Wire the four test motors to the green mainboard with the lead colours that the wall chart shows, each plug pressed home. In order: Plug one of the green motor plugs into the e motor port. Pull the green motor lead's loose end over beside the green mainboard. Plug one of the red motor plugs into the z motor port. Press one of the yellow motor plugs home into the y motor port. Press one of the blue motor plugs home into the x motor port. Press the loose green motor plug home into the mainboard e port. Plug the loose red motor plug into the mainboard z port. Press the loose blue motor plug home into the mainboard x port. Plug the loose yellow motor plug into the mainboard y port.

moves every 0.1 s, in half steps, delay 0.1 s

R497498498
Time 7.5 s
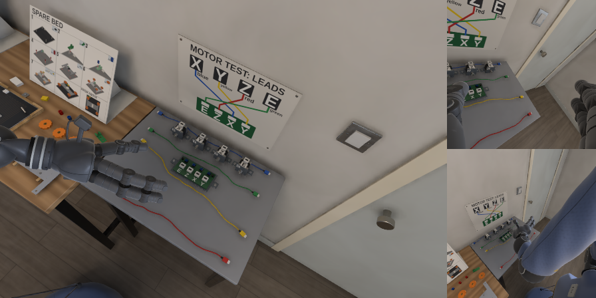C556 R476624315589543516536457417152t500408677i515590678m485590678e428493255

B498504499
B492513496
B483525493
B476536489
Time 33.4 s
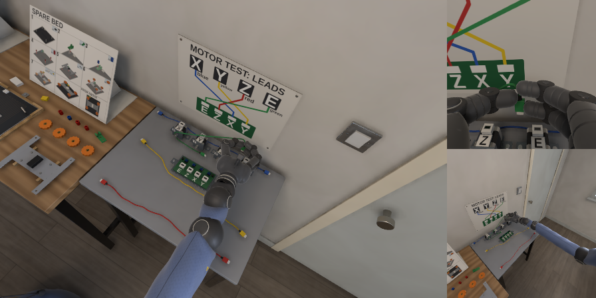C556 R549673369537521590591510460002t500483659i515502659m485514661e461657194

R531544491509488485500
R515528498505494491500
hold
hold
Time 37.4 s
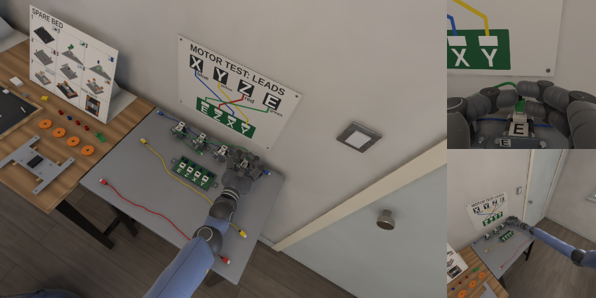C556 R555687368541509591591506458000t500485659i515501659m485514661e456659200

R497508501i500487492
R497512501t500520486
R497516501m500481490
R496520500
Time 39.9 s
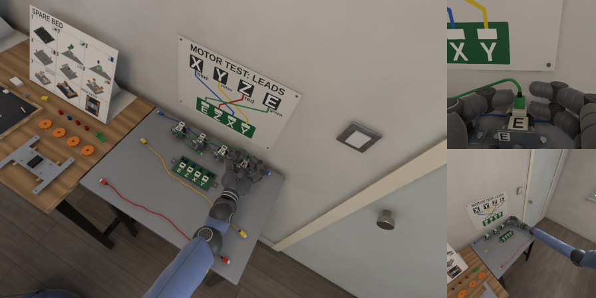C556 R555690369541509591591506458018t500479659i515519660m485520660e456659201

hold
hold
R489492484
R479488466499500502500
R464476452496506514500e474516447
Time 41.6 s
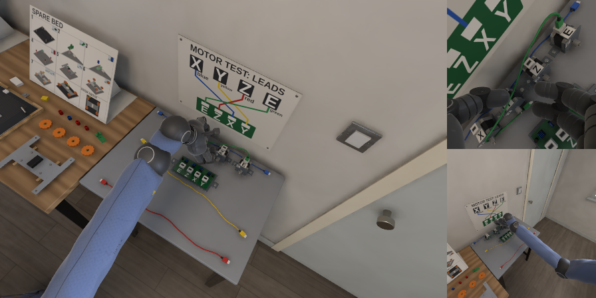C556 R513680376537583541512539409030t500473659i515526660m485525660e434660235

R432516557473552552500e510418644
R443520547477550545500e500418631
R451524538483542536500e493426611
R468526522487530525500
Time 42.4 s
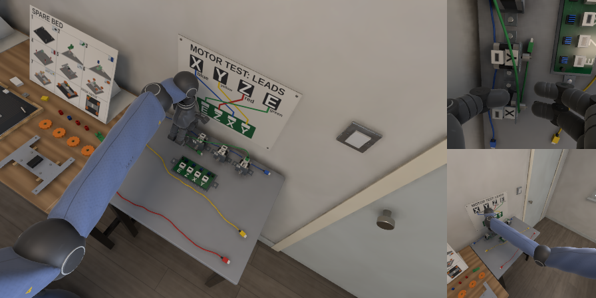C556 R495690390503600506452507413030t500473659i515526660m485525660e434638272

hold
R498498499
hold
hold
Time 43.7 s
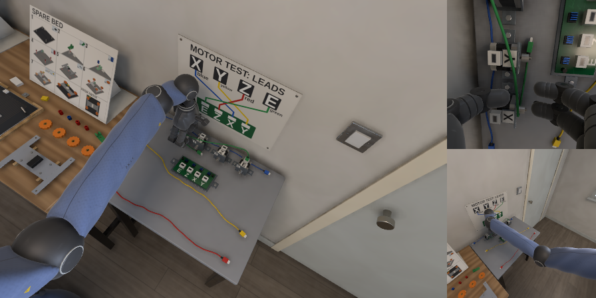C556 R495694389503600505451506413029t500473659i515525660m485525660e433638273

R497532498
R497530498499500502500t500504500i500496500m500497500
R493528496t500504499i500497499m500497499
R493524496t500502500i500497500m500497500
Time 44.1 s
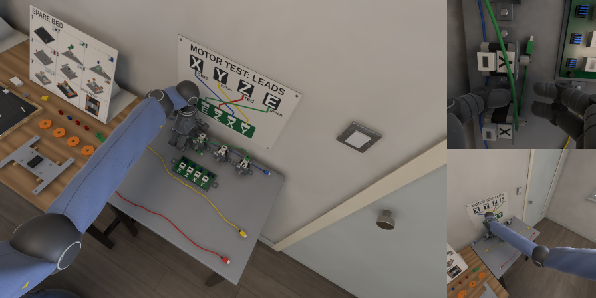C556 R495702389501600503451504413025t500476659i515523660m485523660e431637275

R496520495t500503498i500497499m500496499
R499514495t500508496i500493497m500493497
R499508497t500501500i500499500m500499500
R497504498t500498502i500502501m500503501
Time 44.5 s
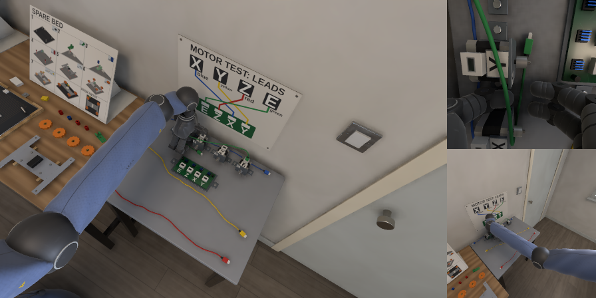C556 R494706388501600503451504413014t500481656i515518658m485517658e430638275

Rm500504502
Rt500498501
R498496499
hold
hold
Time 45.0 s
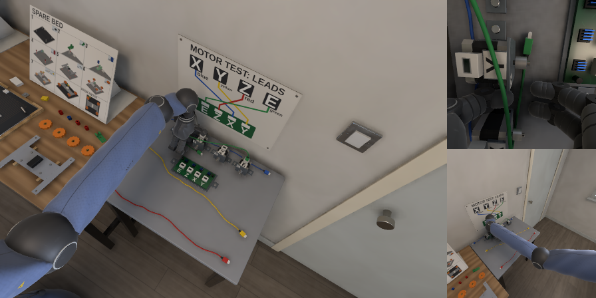C556 R494707389502600503451504413021t500478659i515521660m485521660e430638275

hold
R498498499
hold
R497498498t500505500i500496500m500496500
R497498498t500506500m500495500
Ri500495500m500495500
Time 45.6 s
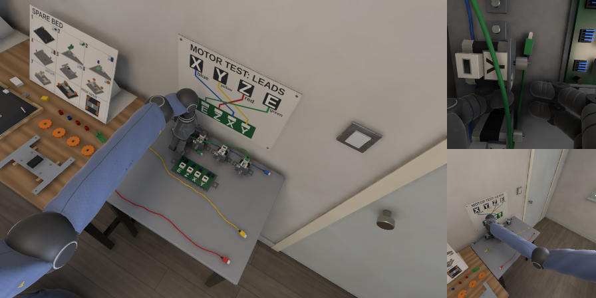C556 R494707389502600503451504413019t500479659i515520660m485520660e430638275

Rt500504500i500495500m500495500
Ri500496500m500495500
Rt500503500i500495500m500495500
Rt500503500i500495501m500495500
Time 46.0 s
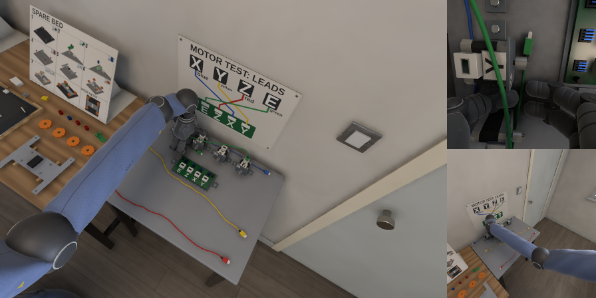C556 R494708389502600503451504413007t500485659i515514660m485514660e430638275

Rt500504500m500495500
Rt500504500i500495500m500496500
Rt500504500i500494500m500495500
Rt500505499i500494499m500494499
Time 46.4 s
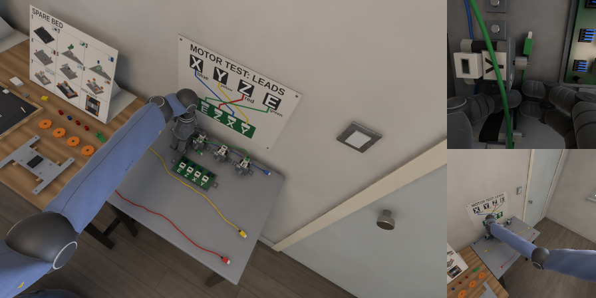C556 R494708389502600503451504413000t500489659i515509661m485508661e430638275

Rt500505499i500495499
Rt500502498i500498498m500498498
Rt500504497i500496498m500496498
R496496495t500506496i500494497m500494497
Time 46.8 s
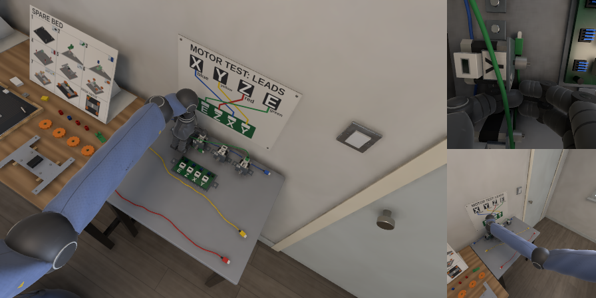C556 R494708389502600503451504413000t500490660i515506661m485506661e430638275

R492496490m500494497
R484496483501500498500
R479494480i500495497
R473490474501500498500t500506496
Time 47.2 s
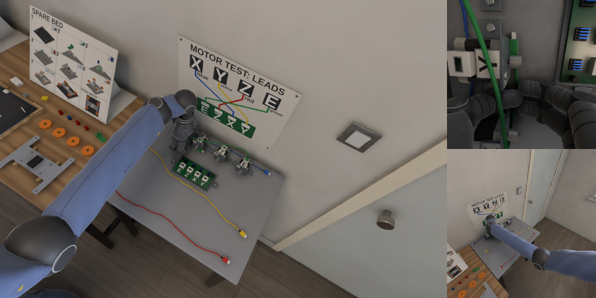C556 R492707386502600504451504413000t500490660i515505661m485505661e428642271

R469484474501500498500
R467480473503500499500
R470474477504500498500
R472472481
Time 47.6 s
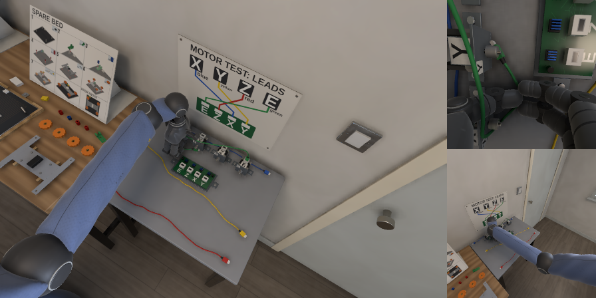C556 R487704381503600506451507413000t500490660i515505661m485505661e427648262

R476470485501500498500
R483476490
R488480493
R493486496
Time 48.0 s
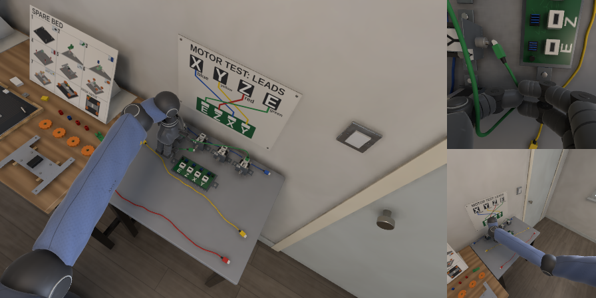C556 R483700378505600507451509413000t500490660i515505661m485505661e428650259

hold
hold
hold
hold
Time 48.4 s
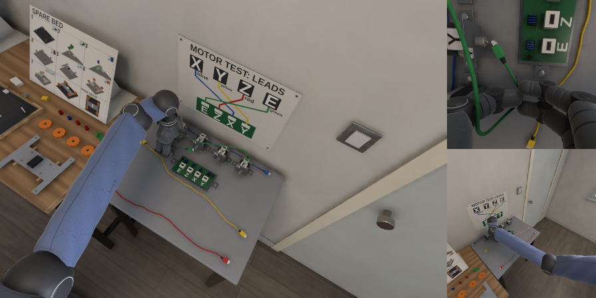C556 R482699378504600507451508413000t500490660i515505661m485505661e429650258

R496496500
hold
hold
hold
R502488489
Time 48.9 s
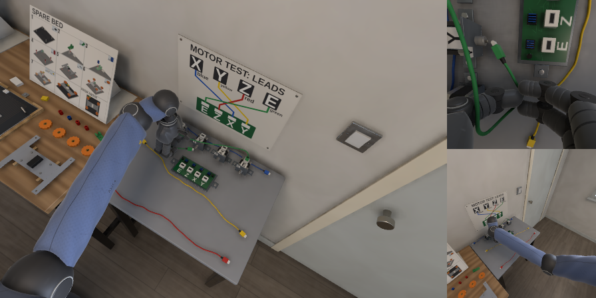C556 R482699378504600507451508413000t500490660i515505661m485505661e429650258

R509478477500502500500
R523474462500506500500
R538474453500508500500
R552476445500508500500
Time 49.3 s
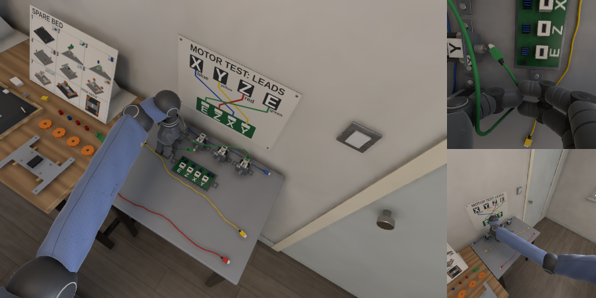C556 R485696374505600507450508414000t500490660i515505661m485505661e432651255

R563478442500508500500
R567484440499510502500
R571488440499510502500
R572492443500510500500
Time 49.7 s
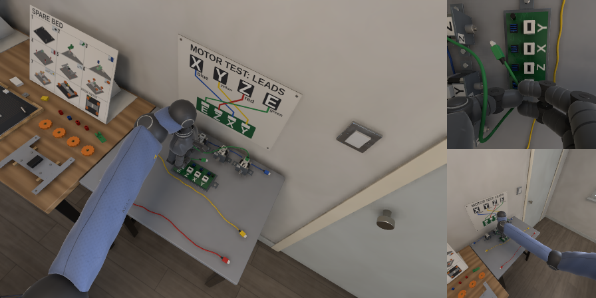C556 R500692361504600507443508418000t500490660i515505661m485505661e441653246

R572494443498510499500
R572498443498508499500e520498482
R575500443498508499500
R571508445500510500500
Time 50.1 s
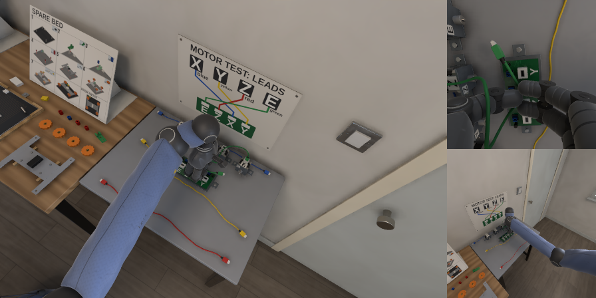C556 R514691351505600506439508421000t500490660i515505661m485505661e445653242

R570514447500510500500
R565526451
R558534455
R537542471
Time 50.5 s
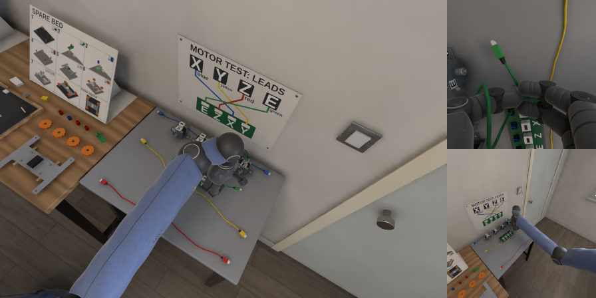C556 R530695340504600506434507425000t500490660i515505661m485505661e448652239

R517544484
R499534497
R493520500
R493506500
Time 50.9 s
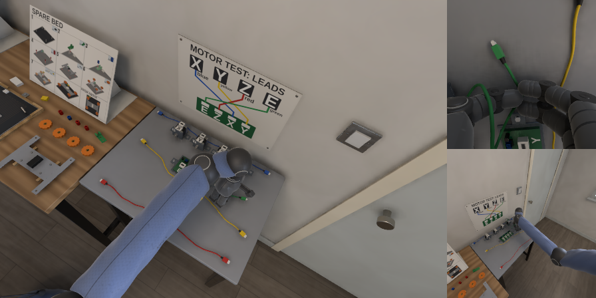C556 R535705336504600506434507425000t500490660i515505661m485505661e445653241

R497500498
hold
hold
R498498499
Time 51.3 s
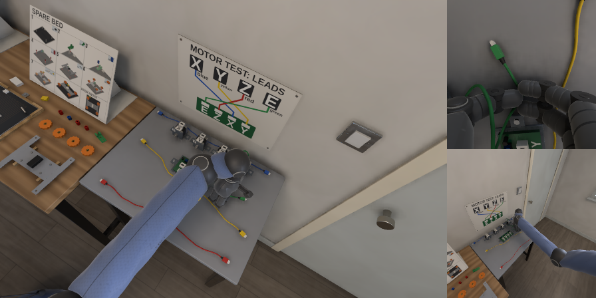C556 R535706336504600506434507425000t500490660i515505661m485505661e445653240

R498500499t500504497i500498498m500498498
Rt500496498i500507499m500507499
Rt500491499i500512499m500511499
Rt500490500i500512500m500512500
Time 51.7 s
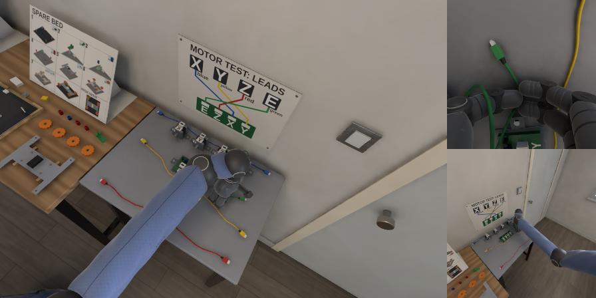C556 R535706336504600506434507425000t500489658i515508659m485508660e445653241

Rt500494501
Rm500503500
Rt500497500i500503500m500503500
Ri500503500m500503500
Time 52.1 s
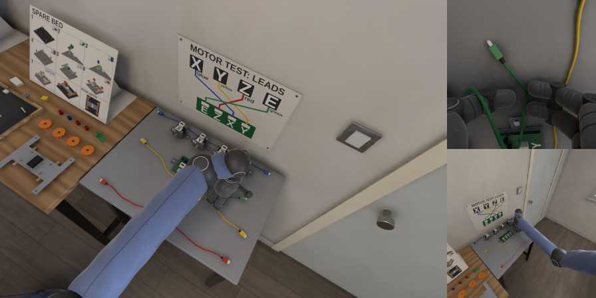C556 R535706336504600506434507425015t500480659i515518660m485518660e445653241

hold
hold
Rt500496500i500504500m500504500
R497494501m500503500
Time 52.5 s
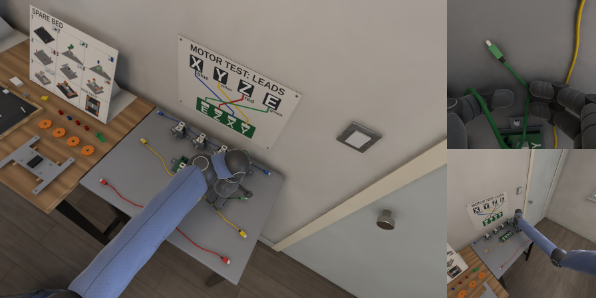C556 R535706336504600506434507425021t500477658i515521660m485521660e445653241

R497492501m500503500
R500490500t500496500i500504500m500504500
R500490500
R499488502t500495500i500505500m500505500
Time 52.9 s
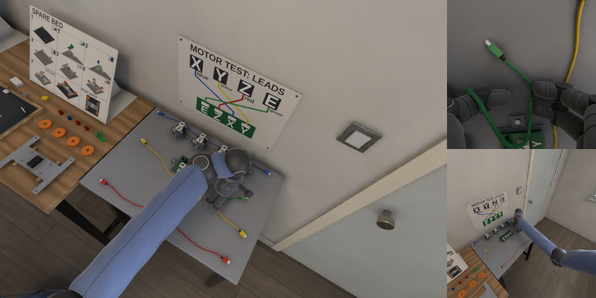C556 R535705336505600506434507425031t500473658i515526660m485526660e445653241

R501486503t500497500i500503500m500503500
R501484503t500494500i500506500m500506500
R501484503t500497500i500503500m500503500
R501482503t500494502i500506502m500506502
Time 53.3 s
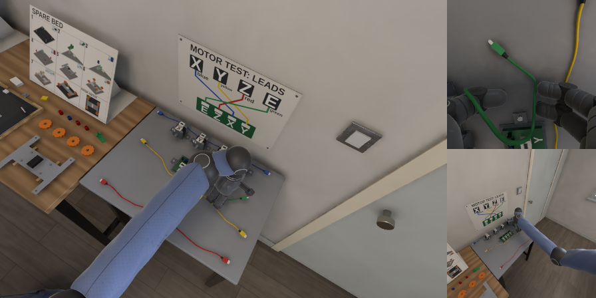C556 R535703337505600506434507425040t500468658i515530660m485531660e446652241

R501480503t500498500i500503500m500503500
R501478503t500494505i500507505m500506505
R499478502t500496504i500506506m500506506
R498476499t500494509i500507509m500507509
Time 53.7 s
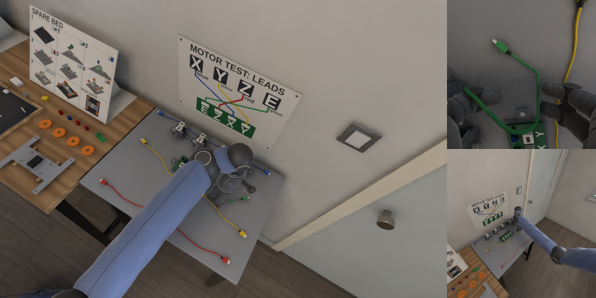C556 R536700338505600506434507425054t500462662i515538665m485538665e448651241

R498474499t500497505i500502504m500502504
R498474499t500495508i500504507m500504507
R497474498t500497502i500501502m500501502
R494472494t500494507i500505507m500505507
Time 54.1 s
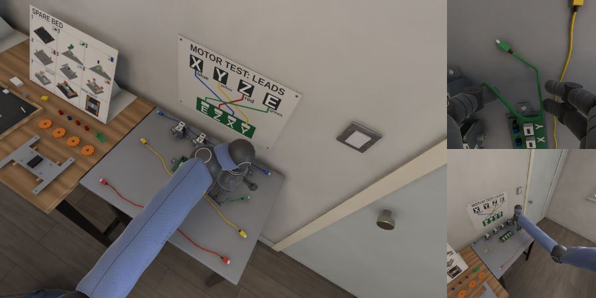C556 R536695338505600506434507425065t500456671i515543673m485543672e451651240

R493468493t500498503i500501503m500501503
R491464492t500497504i500504504m500504504
R491460492t500498502i500502502m500502502
R492458490
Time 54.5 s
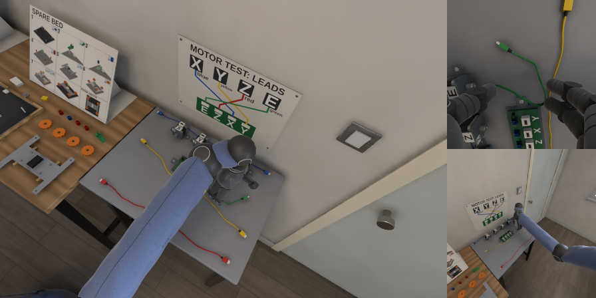C556 R535689336505600506434508425073t500452676i515547677m485547677e453651238

R489458491e509498494
R491464492
R493472493
R496484495
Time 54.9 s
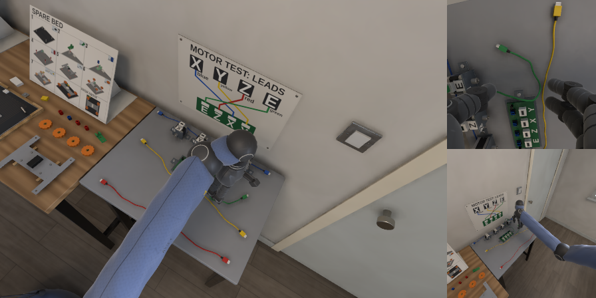C556 R533681335505600506434508425075t500451677i515548678m485548678e456651234

R497492498
hold
hold
hold
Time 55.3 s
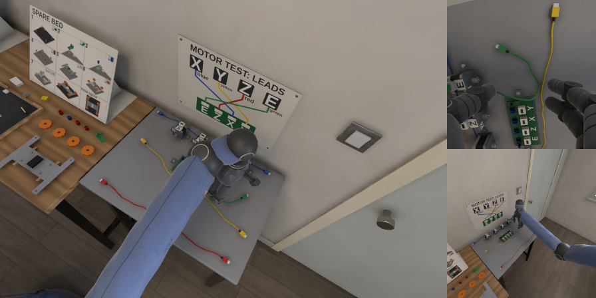C556 R533681334505600506434507425075t500451677i515548678m485548678e456651234

hold
hold
hold
hold
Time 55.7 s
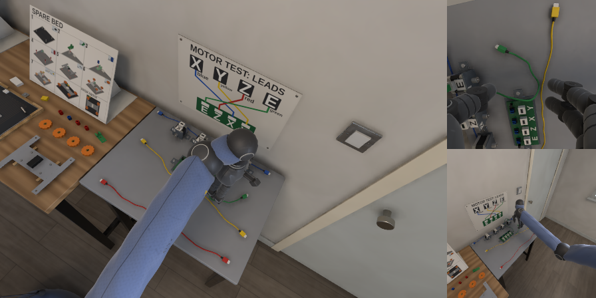C556 R533681334505600506434507425075t500451677i515548678m485548678e456651234

hold
hold
hold
hold
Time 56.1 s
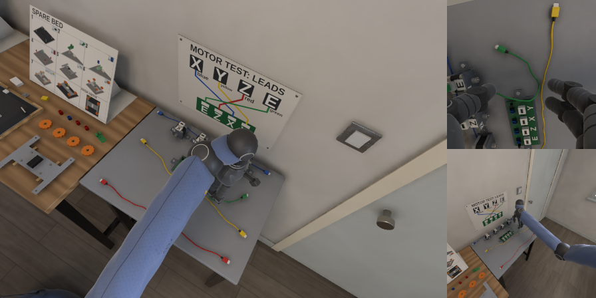C556 R533681334505600506434507425075t500451677i515548678m485548678e456651234

hold
hold
hold
hold
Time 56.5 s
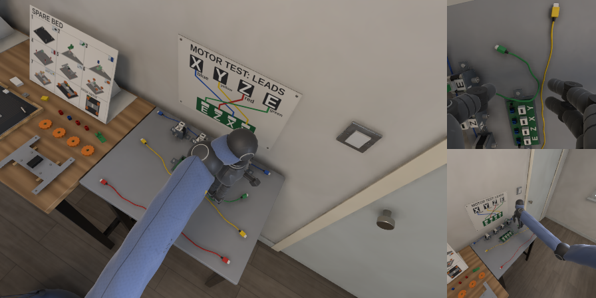C556 R533681334505600506434507425075t500451677i515548678m485548678e456651234

hold
hold
hold
hold
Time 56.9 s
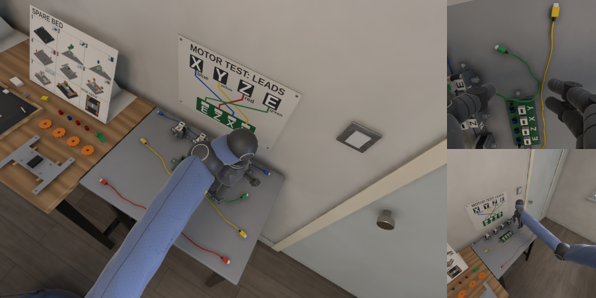C556 R533681334505600506434507425075t500451677i515548678m485548678e456651234

hold
hold
hold
hold
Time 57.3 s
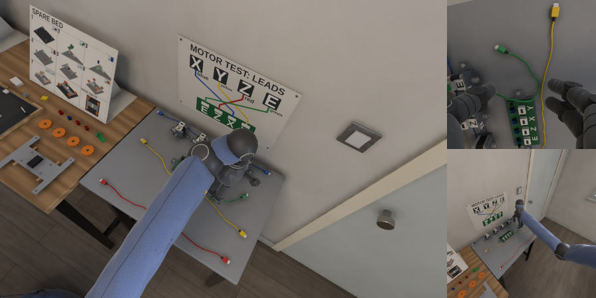C556 R533681334505600506434507425075t500451677i515548678m485548678e456651234

R479496499505498496500t500507492i500492490m500492490
R456498499512494491500t500511487i500488485m500488485
R427504500520490486500t500512484i500488485m500488485
R405504503525488482500t500510489i500489491m500489491
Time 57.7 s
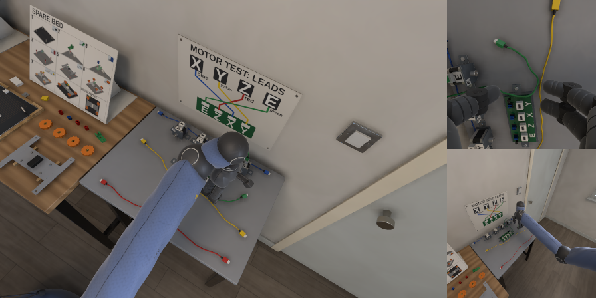C556 R526681335509599514438517424051t500462664i515535664m485535664e448657229

R382508505530484478500i500490496m500490496
R370508505532484478500t500504498i500494499m500497499
R367508503529486480500t500503500i500496500m500496500
R369506504522488483500t500502502i500499500m500499500
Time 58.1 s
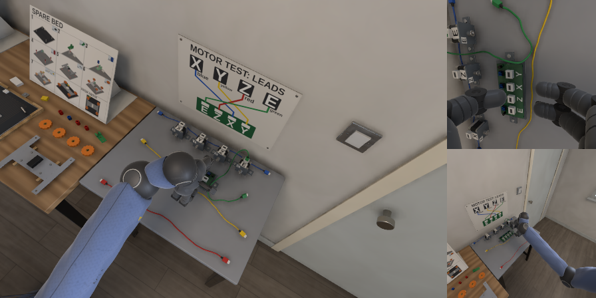C556 R504683336519592535449540424036t500469658i515527660m485528660e424667222

R372508506514488488500t500498501i500497499m500496499
R370508510510490492500t500503500i500499500m500499500
R377506509502492497500t500503499i500499500m500499500e486510449
R387506508496496500500t500505498i500498499m500498499e569506444
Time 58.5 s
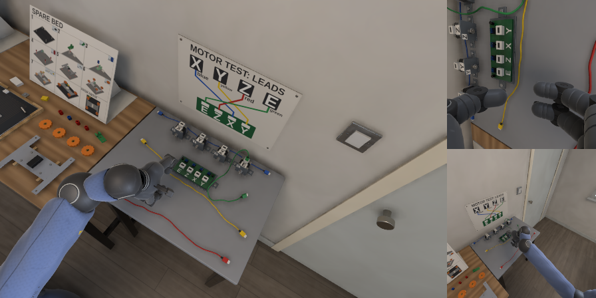C556 R474684337523586545459551424031t500471659i515525660m485525660e396674211

R403506509492496502500t500502500i500501500m500501500
R419508507489496507500m500501500
R430506507486498508500
R435504507486498508500
